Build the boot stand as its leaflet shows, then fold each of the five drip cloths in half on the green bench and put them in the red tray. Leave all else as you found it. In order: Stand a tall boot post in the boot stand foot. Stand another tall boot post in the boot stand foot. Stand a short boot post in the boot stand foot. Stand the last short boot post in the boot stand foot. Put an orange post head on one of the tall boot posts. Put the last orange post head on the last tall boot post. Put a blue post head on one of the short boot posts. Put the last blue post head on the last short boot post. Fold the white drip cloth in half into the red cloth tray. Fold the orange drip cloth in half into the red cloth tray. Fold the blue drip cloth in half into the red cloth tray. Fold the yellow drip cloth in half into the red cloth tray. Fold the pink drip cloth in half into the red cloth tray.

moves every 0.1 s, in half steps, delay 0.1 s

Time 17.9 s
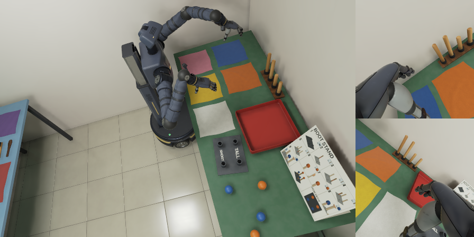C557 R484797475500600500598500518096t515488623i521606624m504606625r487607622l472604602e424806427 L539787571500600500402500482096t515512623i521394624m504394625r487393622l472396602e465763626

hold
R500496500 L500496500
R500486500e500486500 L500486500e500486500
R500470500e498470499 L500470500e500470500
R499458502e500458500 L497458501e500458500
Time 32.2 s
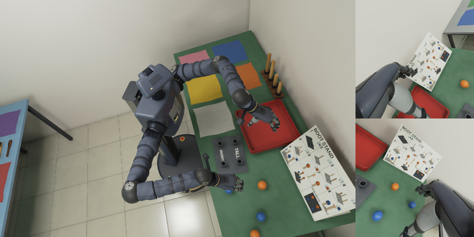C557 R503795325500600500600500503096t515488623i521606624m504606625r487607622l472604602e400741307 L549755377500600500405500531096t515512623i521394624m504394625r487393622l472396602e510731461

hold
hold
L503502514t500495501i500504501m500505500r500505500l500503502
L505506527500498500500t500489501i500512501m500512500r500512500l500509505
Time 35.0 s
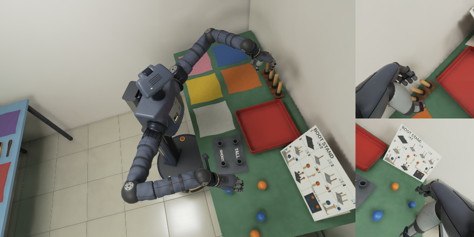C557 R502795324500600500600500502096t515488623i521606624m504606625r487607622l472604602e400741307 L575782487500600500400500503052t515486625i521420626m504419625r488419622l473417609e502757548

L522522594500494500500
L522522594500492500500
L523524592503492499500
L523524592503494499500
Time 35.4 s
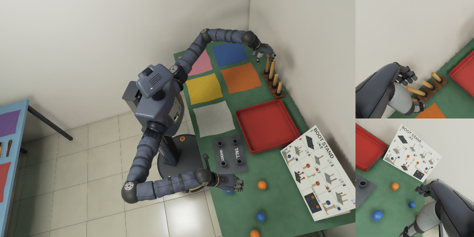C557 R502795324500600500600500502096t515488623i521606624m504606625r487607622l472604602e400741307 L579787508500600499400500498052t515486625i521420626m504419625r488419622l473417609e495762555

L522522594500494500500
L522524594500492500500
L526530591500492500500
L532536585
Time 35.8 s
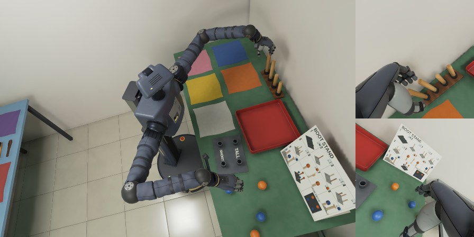C557 R502795324500600500600500502096t515488623i521606624m504606625r487607622l472604602e400741307 L584793528500600500400500493052t515486625i521420626m504419625r488419622l473417609e490765559

L538544576501496498500e498498499
L541548567501496498500e508500495
L540544553
L535544539
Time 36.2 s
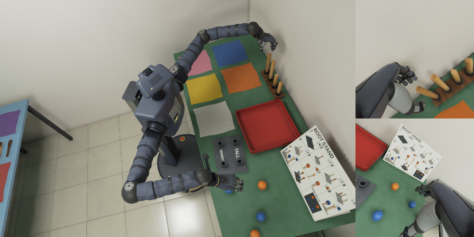C557 R502795324500600500600500502096t515488623i521606624m504606625r487607622l472604602e400742307 L592802544500600500400500490052t515486625i521420626m504419625r488419622l473417609e490766559

L527532525
L519522518
L510512508
hold
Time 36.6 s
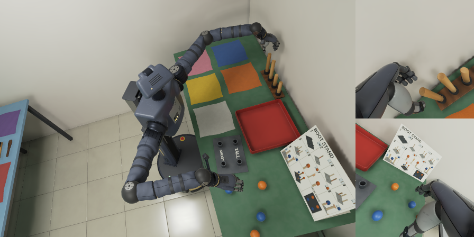C557 R503795324500600500600500502096t515488623i521606624m504606625r487607622l472604602e400742307 L598808549500600500400500490052t515486625i521420626m504419625r488419622l473417609e494767556

hold
hold
hold
L500506500
L500514500
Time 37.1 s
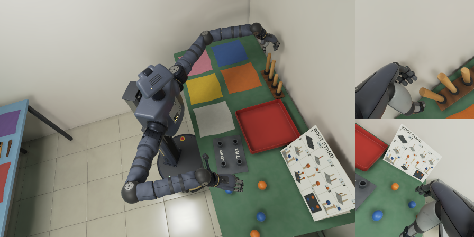C557 R502795324500600500600500502096t515488623i521606624m504606625r487607622l472604602e400742307 L598809549500600500400500490052t515486625i521420626m504419625r488419622l473417609e494767556

L500524500
L502532501
L502538501
L503542499
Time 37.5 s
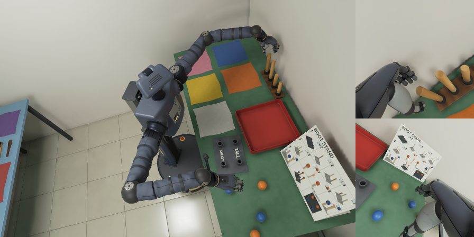C557 R502795324500600500600500502096t515488623i521606624m504606625r487607622l472604602e400742307 L598814549500600500400500490052t515486625i521420626m504419625r488419622l473417609e494768556

L501540498
L500534500
L500526500
L500518500
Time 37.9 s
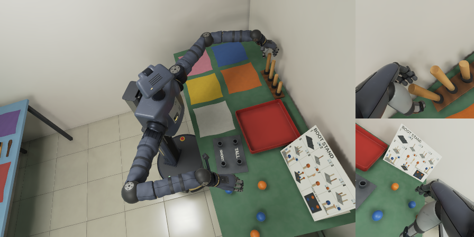C557 R502795324500600500600500502096t515488623i521606624m504606625r487607622l472604602e400742307 L598822549500600500400500490052t515486625i521420626m504419625r488419622l473417609e494770556

L500510500
hold
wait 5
L499498502
hold
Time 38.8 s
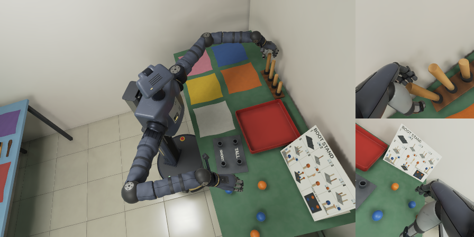C557 R502795324500600500600500502096t515488623i521606624m504606625r487607622l472604602e400742307 L598824549500600500400500490052t515486625i521420626m504419625r488419622l473417609e495771556

hold
hold
Lt500495500i500505500m500505500r500505500l500506500
hold
Li500505500m500505500r500505500
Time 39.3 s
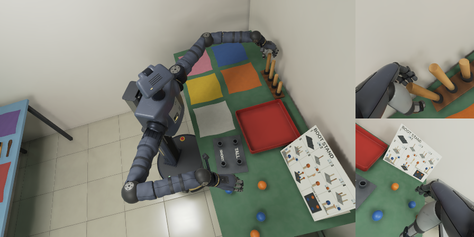C557 R502795324500600500600500502096t515488623i521606624m504606625r487607622l472604602e400742307 L598824549500600500400500490048t515485625i521422626m504422625r488421622l473420609e494771556

Lt500496500i500506500m500505500r500505500l500505500
Lt500496500i500506500m500505500r500505500l500505500
Lt500496500i500506500m500505500r500505500l500505500
Lt500495500i500506500m500505500r500505500l500505500
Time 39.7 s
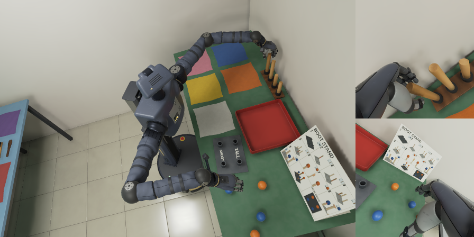C557 R502795324500600500600500502096t515488623i521606624m504606625r487607622l472604602e400742307 L598824549500600500400500490036t515479625i521429626m504428625r488428622l473427609e494771556

Lt500495500i500506500m500505500r500505500l500505500
Lt500495500i500506500m500505500r500505500l500505500
Lt500495500i500506500m500505500r500505500l500505500
Lt500495500i500506500m500505500r500505500l500505500
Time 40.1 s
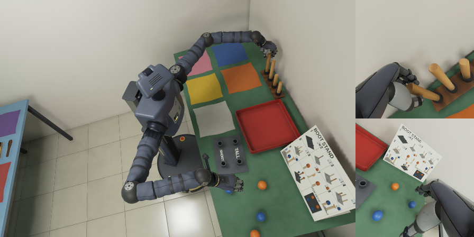C557 R502795324500600500600500502096t515488623i521606624m504606625r487607622l472604602e400742307 L598824549500600500400500490024t515474625i521436626m504434625r488434622l473432609e495771556

Lt500495500i500506500m500505500r500505500l500505500
Lt500500499i500501499m500505500r500505500l500505500
Lt500500499m500505500r500505500l500505500
Lt500491498i500507498m500501499r500507500l500506500
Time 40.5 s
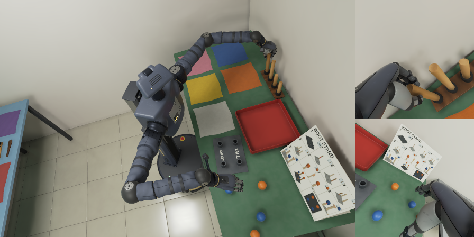C557 R502795324500600500600500502096t515488623i521606624m504606625r487607622l472604602e400742307 L598824549500600500400500490019t515473625i521439626m504439626r488440622l472439609e495771556

Lt501479494i499512497m500502498
Lt502474492i499514496m500503498
Lm500505498
Lt503478493i499515495m500507497
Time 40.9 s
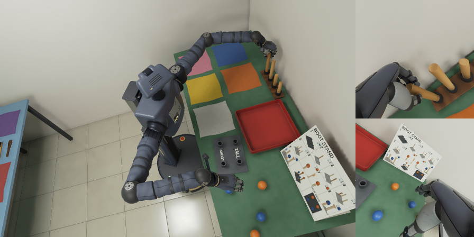C557 R502795324500600500600500502096t515488623i521606624m504606625r487607622l472604602e400742307 L598824549500600500400500490016t514470624i521440626m504438625r488446622l472444609e495771556

hold
Lt504478493i499516494
Lt504477492
Lt504476492i499516494
Lm501507497
Lt504475491i499517493
L500496500
L500486500t504474490i498518493
L500472500m500508497
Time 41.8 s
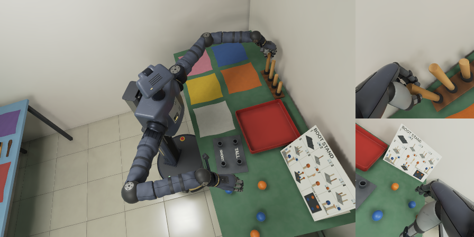C557 R502795324500600500600500502096t515488623i521606624m504606625r487607622l472604602e400742307 L598824549500600500400500490015t514470624i522440626m504438625r488446622l472444609e494771556

L498462499t505473490
L499450497t505472489i499520492
L499438497t505471489
L490440481500504500500
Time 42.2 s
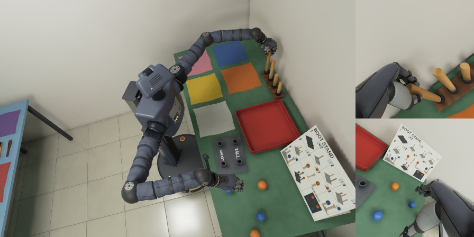C557 R502795324500600500600500502096t515488623i521606624m504606625r487607622l472604602e400742307 L598817549500600500400500490015t515469624i520440626m503439625r488446622l472444609e494769556

L476454457500508500500
L463470435500512500500
L457486422500514500500
L454496418499514502500
